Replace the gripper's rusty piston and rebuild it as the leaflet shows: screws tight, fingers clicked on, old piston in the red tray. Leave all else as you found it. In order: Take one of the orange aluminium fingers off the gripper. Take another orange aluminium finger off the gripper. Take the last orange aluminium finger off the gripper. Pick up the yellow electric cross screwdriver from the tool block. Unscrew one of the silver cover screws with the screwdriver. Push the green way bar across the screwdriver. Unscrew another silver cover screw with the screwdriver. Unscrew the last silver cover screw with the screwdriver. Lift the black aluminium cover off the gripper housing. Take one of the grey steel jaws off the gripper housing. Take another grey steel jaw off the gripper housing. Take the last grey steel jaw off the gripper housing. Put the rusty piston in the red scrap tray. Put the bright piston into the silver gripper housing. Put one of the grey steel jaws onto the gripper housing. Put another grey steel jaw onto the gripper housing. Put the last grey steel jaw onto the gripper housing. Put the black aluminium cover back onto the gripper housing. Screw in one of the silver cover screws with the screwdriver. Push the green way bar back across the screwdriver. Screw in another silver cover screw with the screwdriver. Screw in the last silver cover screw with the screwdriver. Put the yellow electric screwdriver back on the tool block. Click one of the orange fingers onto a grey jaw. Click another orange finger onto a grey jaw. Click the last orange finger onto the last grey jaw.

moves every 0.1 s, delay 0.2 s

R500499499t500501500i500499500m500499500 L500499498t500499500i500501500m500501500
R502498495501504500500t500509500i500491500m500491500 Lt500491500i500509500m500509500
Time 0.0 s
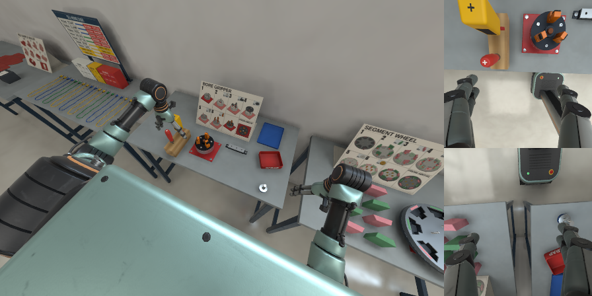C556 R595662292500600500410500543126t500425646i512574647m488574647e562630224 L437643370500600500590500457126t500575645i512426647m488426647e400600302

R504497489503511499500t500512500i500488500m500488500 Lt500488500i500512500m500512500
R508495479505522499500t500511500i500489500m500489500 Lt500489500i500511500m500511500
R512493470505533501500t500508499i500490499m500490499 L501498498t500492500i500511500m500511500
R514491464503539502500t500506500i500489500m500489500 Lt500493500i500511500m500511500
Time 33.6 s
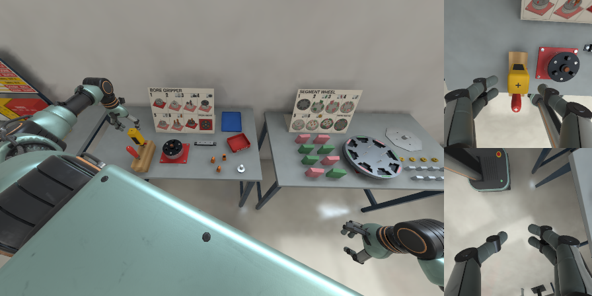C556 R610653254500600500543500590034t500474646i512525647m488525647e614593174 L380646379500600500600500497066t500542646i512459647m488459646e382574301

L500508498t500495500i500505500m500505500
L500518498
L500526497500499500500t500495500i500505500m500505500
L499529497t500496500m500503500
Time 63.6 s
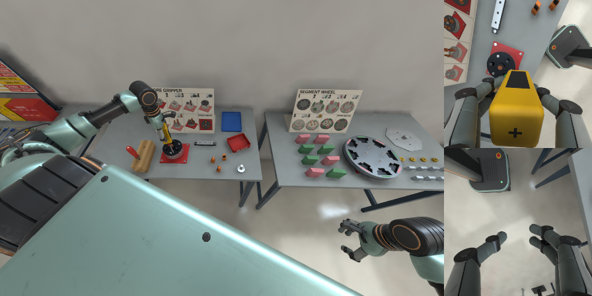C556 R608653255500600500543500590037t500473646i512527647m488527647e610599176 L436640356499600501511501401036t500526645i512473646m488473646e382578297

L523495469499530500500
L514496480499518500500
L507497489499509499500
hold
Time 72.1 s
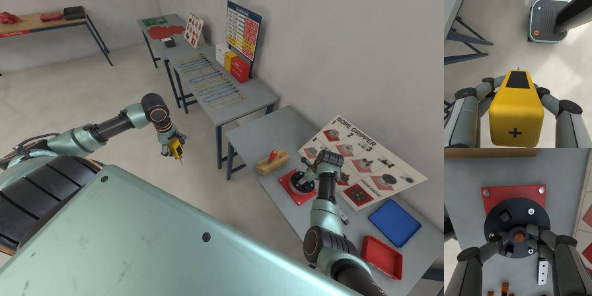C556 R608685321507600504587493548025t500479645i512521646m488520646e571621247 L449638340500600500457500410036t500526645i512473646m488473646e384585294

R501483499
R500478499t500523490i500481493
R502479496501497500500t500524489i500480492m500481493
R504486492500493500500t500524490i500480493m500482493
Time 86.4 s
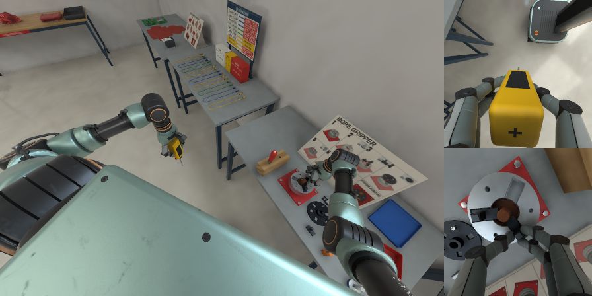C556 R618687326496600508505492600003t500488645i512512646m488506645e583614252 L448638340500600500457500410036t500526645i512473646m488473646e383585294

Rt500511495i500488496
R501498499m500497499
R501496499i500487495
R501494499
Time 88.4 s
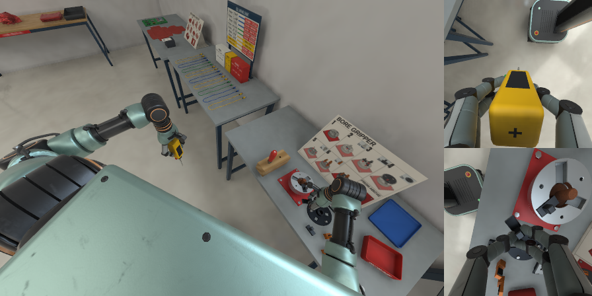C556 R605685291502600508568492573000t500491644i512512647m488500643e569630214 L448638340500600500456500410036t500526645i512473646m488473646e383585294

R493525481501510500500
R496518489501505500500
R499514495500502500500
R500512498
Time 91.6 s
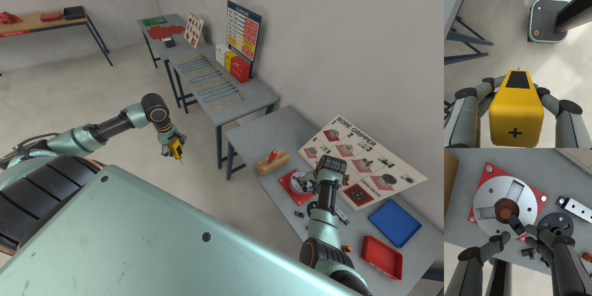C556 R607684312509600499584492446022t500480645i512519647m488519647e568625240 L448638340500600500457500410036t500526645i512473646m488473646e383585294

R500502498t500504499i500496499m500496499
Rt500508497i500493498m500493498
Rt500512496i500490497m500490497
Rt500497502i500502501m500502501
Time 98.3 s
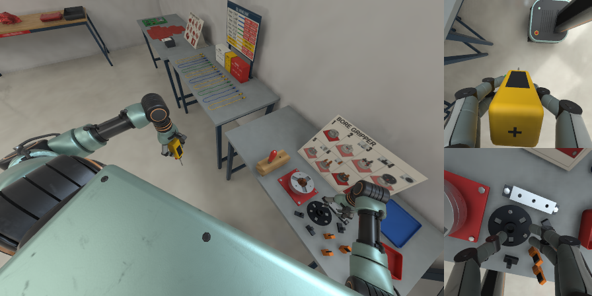C556 R628684292508600497579492439036t500473646i512526647m488525646e585625224 L448638340500600500457500410036t500526645i512473647m488473646e383585294

R470485545499495500500
R470489544499496501500
R472492541500496501500
R479496531500497500500
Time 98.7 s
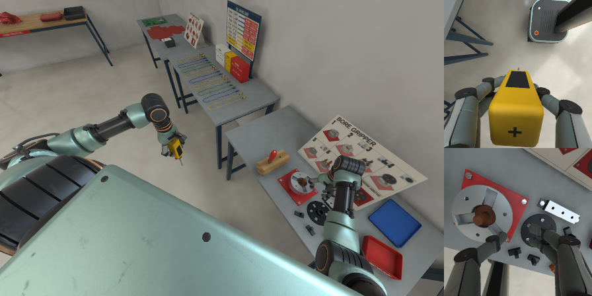C556 R614678312507600496583492445036t500473646i512526647m488526646e575622243 L448638340500600500457500410036t500526645i512473647m488473646e383585294

R487498519500498500500
R494499508
hold
hold
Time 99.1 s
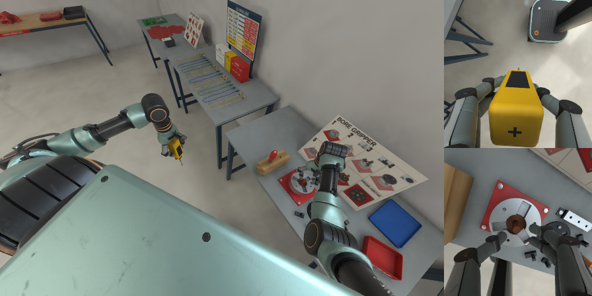C556 R608677322507600496585492448036t500473646i512526647m488526646e571618251 L449639340500600500457500410036t500526645i512473647m488473646e383585294

hold
R500509499t500505500i500495500m500496500
R500518499m500495500
R501520498t500505500i500494500
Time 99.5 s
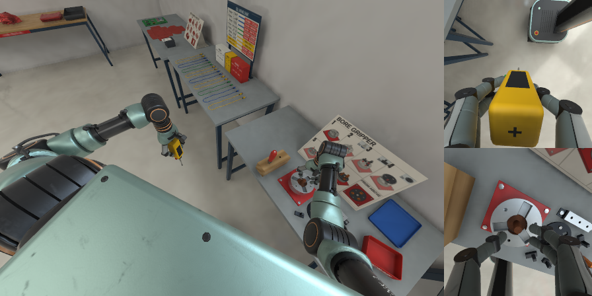C556 R608679322507600496585492448034t500474646i512525647m488525646e571618252 L448638340500600500456500410036t500526645i512473647m488473646e383585294

R501515498t500502500i500498500m500499500
R501508498t500506498i500495498m500496499
Rt500503499i500498499m500498500
Rt500507498i500495499m500495499
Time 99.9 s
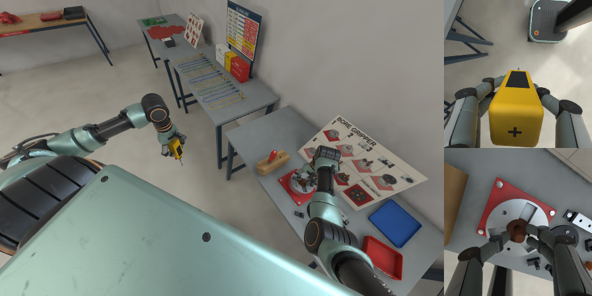C556 R608686322507600496585492448024t500479645i512520646m488521646e572618252 L448638340500600500457500410036t500526645i512473647m488473646e383585294

R500499498t500498501i500501501m500500501
hold
hold
Rt500504500i500496500m500495500
hold
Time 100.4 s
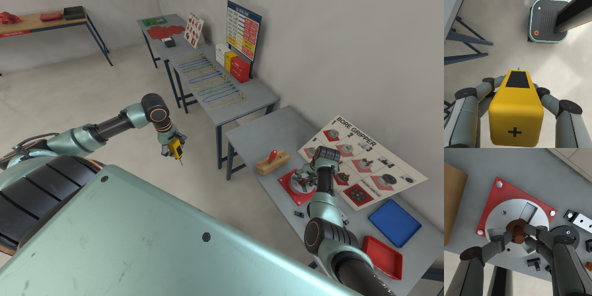C556 R608686322507600496585492448021t500480645i512519646m488519647e572618252 L448638340500600500456500410036t500526645i512473647m488473646e383585294

Ri500495500m500494500
Rt500504500i500495500m500495500
Rt500504500i500495500m500495500
Rt500499500i500495500m500499499
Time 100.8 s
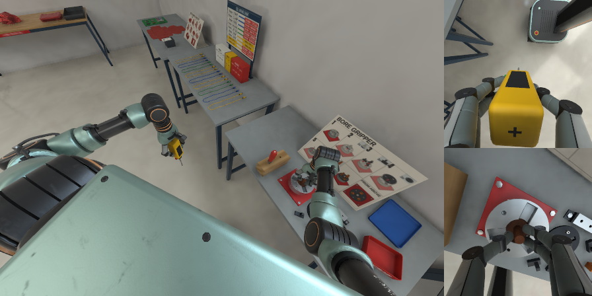C556 R608686322507600496585492448013t500484645i512514647m488514647e572618252 L448638340500600500457500410036t500526645i512473647m488473646e383585294

Rt500501500i500499500m500498499
Rt500506498i500496498m500494498
Rt500512496i500493497m500490497
Rt500515494i500490496m500488496
Ri500491496
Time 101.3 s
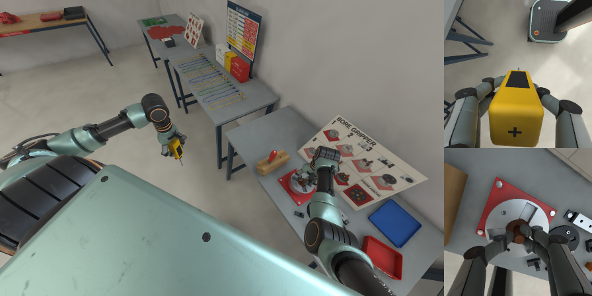C556 R608686322507600496585492448008t500487645i512511646m488512647e572618252 L448638340500600500457500410036t500526645i512473647m488473646e383585294

Ri500490496m500488495
R501498498
R501496498
R500492498
R500487499
R500483499
R500479498
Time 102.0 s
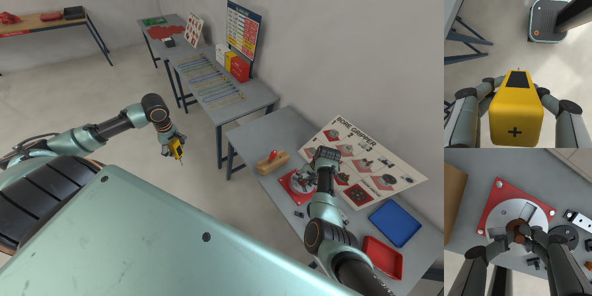C556 R607684322507600496585492448007t500487645i512510646m488512647e571618251 L448638340500600500457500410036t500526645i512473647m488473646e383585294

R503481496
R507487491
R515493481500502500500
R524495470500504500500
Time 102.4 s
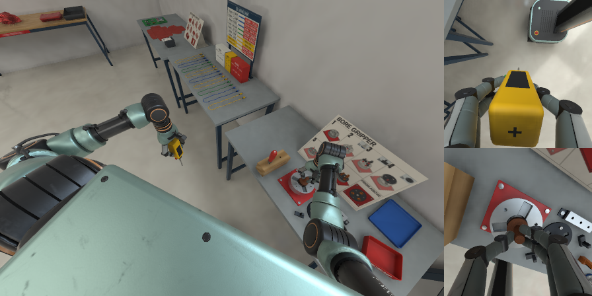C556 R608677321507600496585492448007t500487645i512510646m488512647e572619250 L448638340500600500457500410036t500526645i512473647m488473646e383585294

R532496462500505501500
R535498457500505501500
R538501454500505500500
R537503455500505500500
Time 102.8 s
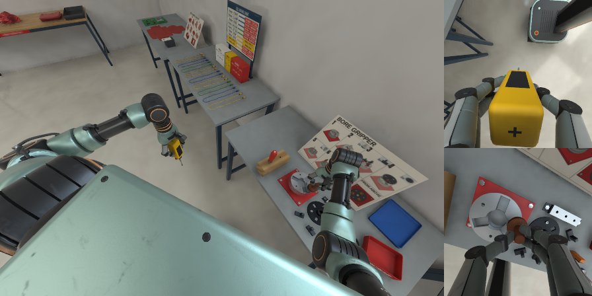C556 R619675308506600496582493443007t500487645i512510646m488512647e581622237 L449638340501600500457500410036t500526645i512473647m488473646e383585294

R537503455500506500500
R537504456500506500500
R537504455500505500500
R537504455500505500500
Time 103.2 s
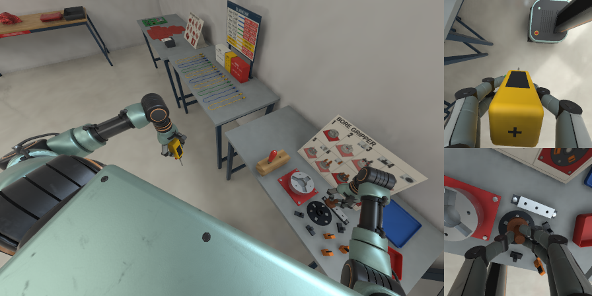C556 R635677290506600495577493437007t500487645i512510646m488512647e593621221 L448638340500600500457500410036t500526645i512473647m488473646e383585294

R537504455500506500500
R536504456500506500500
R536504455500505500500
R536503456500505500500
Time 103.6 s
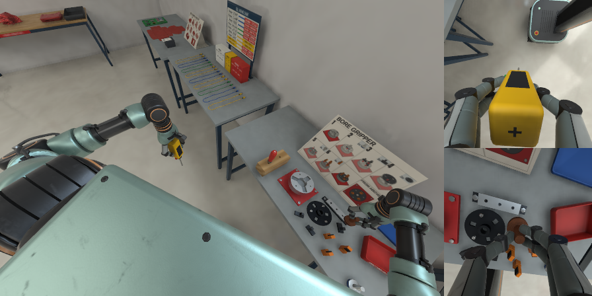C556 R651680270505600495571493430007t500487645i512510646m488512647e605614206 L448638340500600500457500410036t500526645i512473647m488473646e383585294

R536503456500505499500
R534503459500505499500
R528502465500504500500
R519501476500503500500
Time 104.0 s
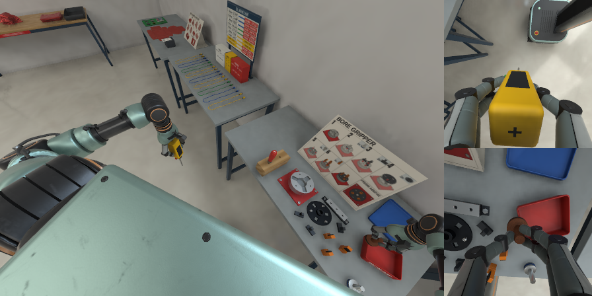C556 R667682251505600494566492425007t500487645i512510646m488512647e612606197 L448638340500600500457500410036t500526645i512473647m488473646e383585294

R510500485
R504498493500501499500
hold
hold
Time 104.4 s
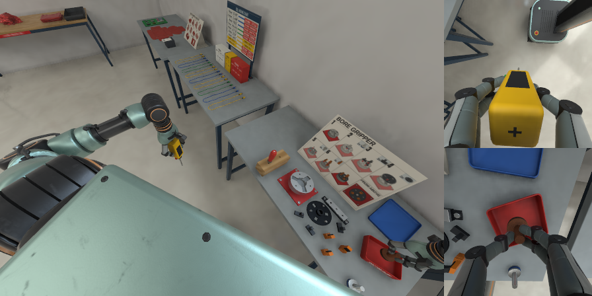C556 R675683242505600494563493422007t500487645i512510646m488512647e614603195 L448638340500600500457500410036t500526645i512473647m488473646e383585294

hold
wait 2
R497499500
hold
hold
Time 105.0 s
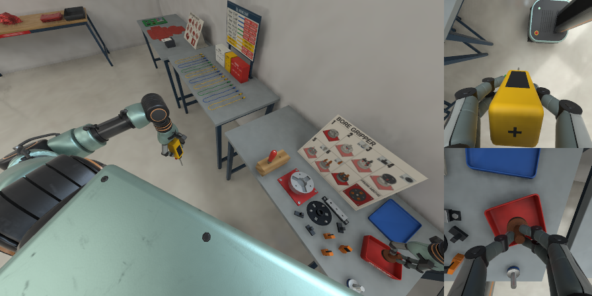C556 R675683242505600494562492422007t500487645i512510646m488512647e614603195 L448638340500600500457500410036t500526645i512473647m488473646e383585294

hold
R499506499
R499514499
R499519499
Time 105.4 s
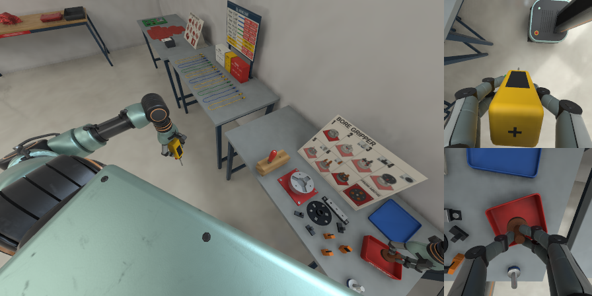C556 R675684242505600494562492422007t500487645i512510646m488512647e614604195 L448638340500600500457500410036t500526645i512473647m488473646e383585294

R500520499500500500500
R499516499
R499509500t500514493i500491496
hold
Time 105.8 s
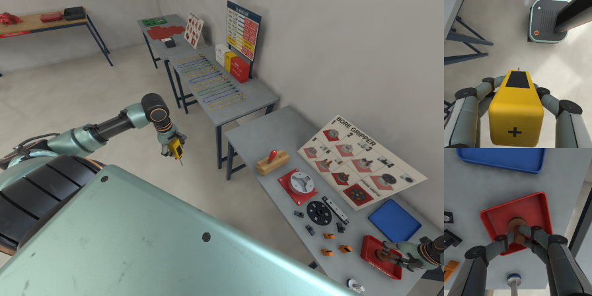C556 R674693242504600494562493422007t500487645i512510646m488512647e612607201 L448638340500600500457500410036t500526645i512473647m488473646e383585294

hold
hold
hold
hold
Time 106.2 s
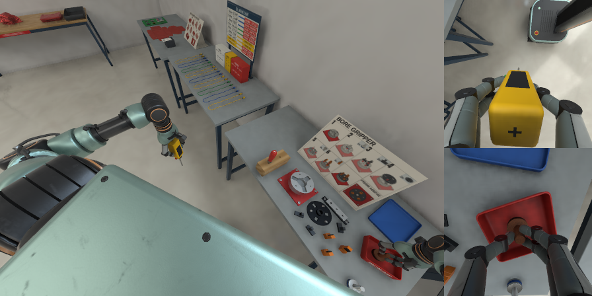C556 R674695242505600494562492422007t500487645i512510646m488512647e612608202 L448638340500600500457500410036t500526645i512473647m488473646e383585294

hold
hold
R500498499
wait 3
R499500499t500507497i500495498m500494498
Rt500501500i500499500m500499500
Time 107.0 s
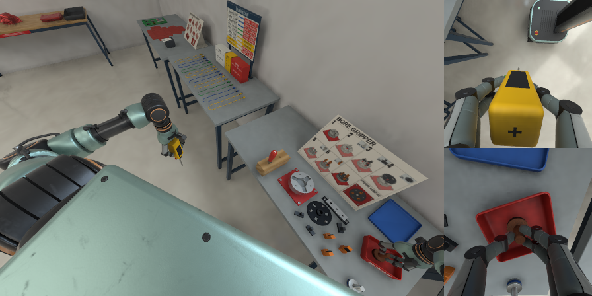C556 R675695242505600494562492422007t500487645i512510646m488512647e612608202 L448638340500600500457500410036t500526645i512473647m488473646e383585294

Rt500499500i500502500m500502500
R499497499t500498500i500503500m500503500
R499489499t500496500i500504500m500504500
R499481498t500492500i500509500m500508500
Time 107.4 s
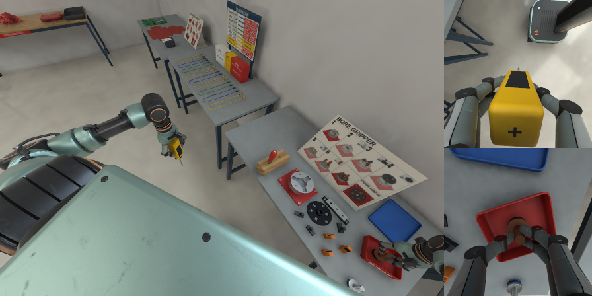C556 R675695242505600494562492422010t500485646i512512647m488514647e612608202 L448638340500600500456500410036t500526645i512473647m488473646e383585294

R496482496500499500500t500489500i500513500m500512500
R492487493500498500500m500509499
R482491487500495500500i500506500
R472492481500493500500
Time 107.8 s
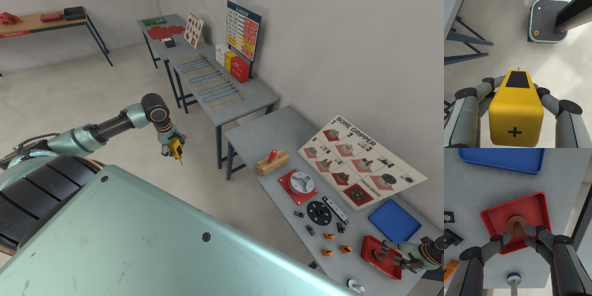C556 R673689242505600494563492423029t500476646i512522647m488523647e613605195 L448638340500600500457500410036t500526645i512473647m488473646e383585294

R463495475500491500500m500501500
R458498471501490501500
R454501469501489501500
R456501471500489501500
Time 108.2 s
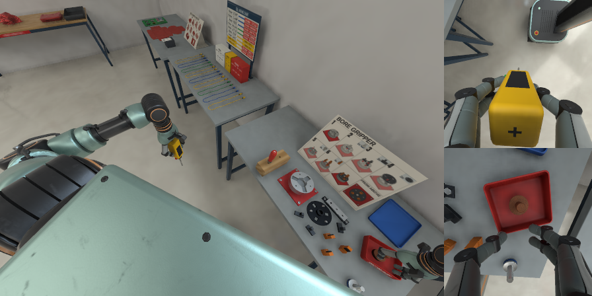C556 R661686233507600494572491431036t500473645i512526647m488526646e613595175 L448638340500600500457500410036t500526645i512473647m488473646e383585294

R457501472500489501500
R462501475500490501500
R471501481500493501500
R482500488500496501500
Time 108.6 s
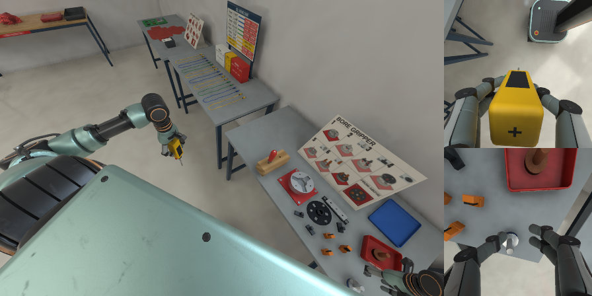C556 R642687221507600496582492443036t500473645i512526647m488526646e618576166 L448638340500600500456500410036t500526645i512473647m488473646e384585295

R491499494500498501500
R497499497
hold
hold
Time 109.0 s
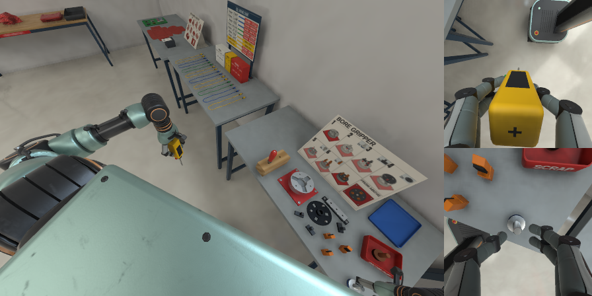C556 R635687217507600496585492448036t500473645i512526647m488526646e620570167 L448638340500600500457500410036t500526645i512473647m488473646e383585294

hold
R500509499t500504500i500496500m500496500
R500518498t500505500i500495500m500495500
R498520498t500505500i500495500
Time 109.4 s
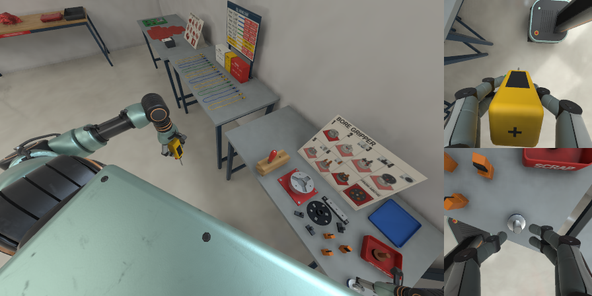C556 R635688217506600496585492448034t500474645i512525647m488525646e618574165 L448638340500600500457500410036t500526645i512473647m488473646e383585294

R499515498t500501500i500499500m500499500
R499509500t500505499i500496499m500497499
R499503500t500501500i500498500m500498500
Rt500505499i500496499m500497499
